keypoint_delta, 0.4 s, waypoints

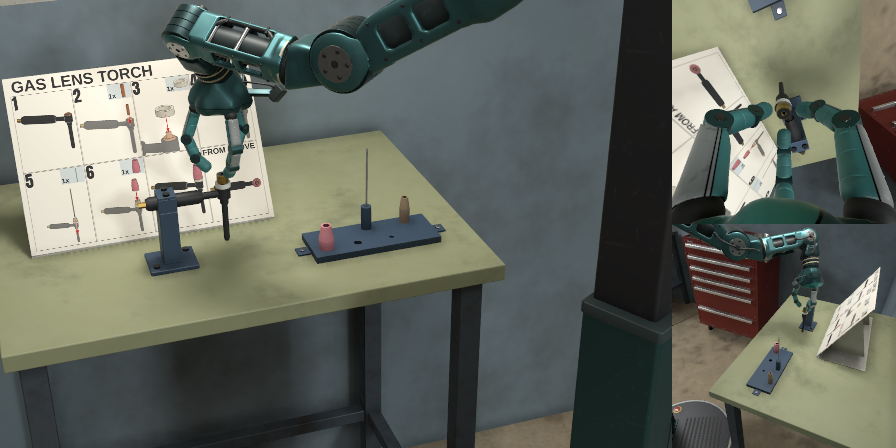R -197 746 1640, -3 100 -6, -51 -7 -86, 33, tips 0 -25 152, 22 13 153, -22 13 152. Base. Camera 1771, -1 46 89, 100 2 0

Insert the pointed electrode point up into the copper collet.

R555458501498499510505500496i500500499m499500500
